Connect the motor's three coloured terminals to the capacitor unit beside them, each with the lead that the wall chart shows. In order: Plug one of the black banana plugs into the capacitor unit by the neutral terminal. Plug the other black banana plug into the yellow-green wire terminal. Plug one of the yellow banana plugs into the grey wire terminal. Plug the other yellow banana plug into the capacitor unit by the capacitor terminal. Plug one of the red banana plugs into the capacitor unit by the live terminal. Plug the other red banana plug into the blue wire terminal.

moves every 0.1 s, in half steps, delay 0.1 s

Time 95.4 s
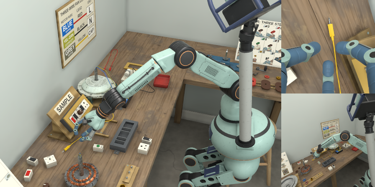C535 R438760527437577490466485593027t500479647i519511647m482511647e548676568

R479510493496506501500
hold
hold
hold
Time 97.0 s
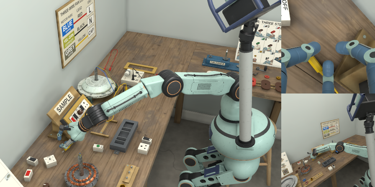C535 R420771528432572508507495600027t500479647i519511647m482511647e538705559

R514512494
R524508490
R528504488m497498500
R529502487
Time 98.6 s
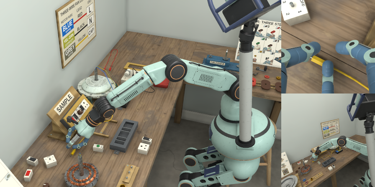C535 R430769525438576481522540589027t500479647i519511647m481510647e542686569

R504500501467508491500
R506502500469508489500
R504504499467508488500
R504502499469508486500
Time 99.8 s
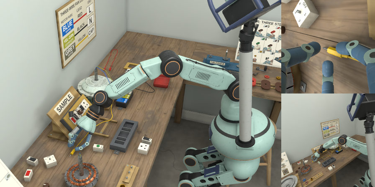C535 R433769524449568448547573549027t500479647i518511647m481510647e539687578

hold
R500500497
R505496491
R511494483
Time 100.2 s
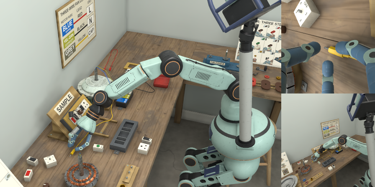C535 R433769524449568447547573549027t500479647i518510647m481510647e540687578

R512490479
R511492480503496503500
R507496490514482514500
R503498497529462528500
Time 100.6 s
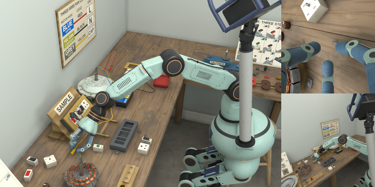C535 R435767520449568448541573555027t500479647i518510647m481510647e541685576

R501500499540444542500
R500500500549434550500
R500500500552430553500
R500500500553426554500
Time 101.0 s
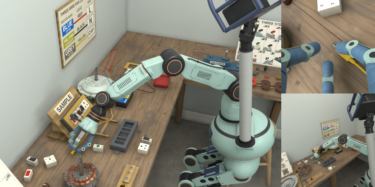C535 R436767520449568448484552584027t500479647i518510647m481510647e541684576

R500502500553426554500
R500500500552428556500
R500500500553426557500
R500500500552430553500
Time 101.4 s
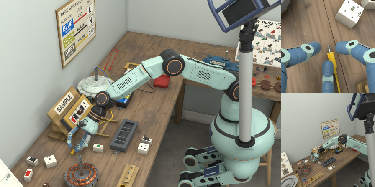C535 R436767520449568447428499569027t500479647i518510647m481510647e541684576

R500500500545440546500
R500500500533454535500
R500500500520474519500
hold
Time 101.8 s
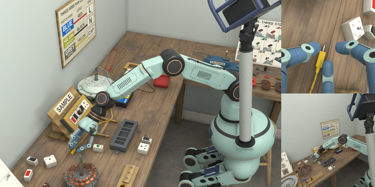C535 R436767520449568448414464536027t500479647i518510647m481510647e541685576

hold
hold
R497508500496494501500
R493516499494488503500
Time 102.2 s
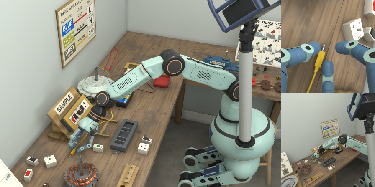C535 R435768520450568446414463534026t500479647i518510647m481510647e540685576

R490522502496488504500
R489524506494490506500
R490522513
R493518519
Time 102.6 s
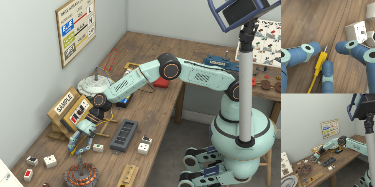C535 R433773521452564441412462530026t500479647i518510647m482511647e538692578

R498518520
R500518514
R503520508
R503526503t500502501i495497500m503497500
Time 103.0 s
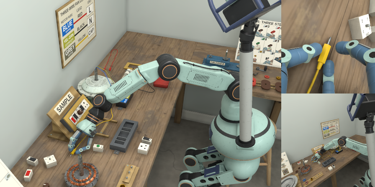C535 R433775523451564440413461530023t500483645i518510647m484511646e537693579

R501526501t500501502
Rt500500502i495497499m502496500
Rt500495503i495497500m501495501
Rt500494503i495497500m501495501
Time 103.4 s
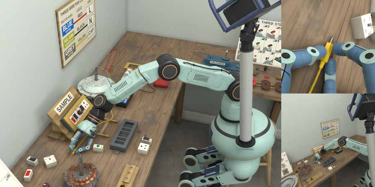C535 R434776524451563440413461530012t500488644i513507647m488511646e537693580

Rm502495501
Ri495497500m503494500
Ri495497500m503493500
Ri495497499m504493499
